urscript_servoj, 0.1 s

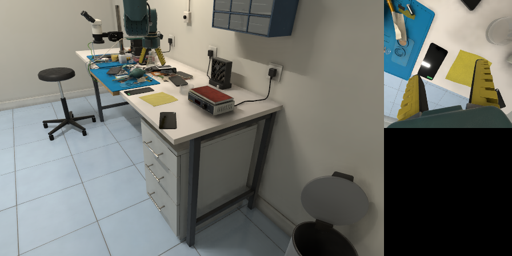R joints -66 -25 35 87 0 -98 -157, 173 243 901, 0 0 -100, 69 -72 0, 92. Torso joints 460. Base. Camera -377 -902 1218, 51 71 -49, 82 -57 3
servoj([-1.1585, -0.4306, 0.6189, 1.5184, -0.0050, -1.7062, -2.7462])
rq_move(0)
set_torso([0.460])
set_base([0.000, 0.000, 0.0000])

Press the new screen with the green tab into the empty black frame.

servoj([-1.1585, -0.4347, 0.6255, 1.5288, -0.0051, -1.7175, -2.7463])
set_torso([0.435])
set_base([0.000, 0.000, -0.0002])
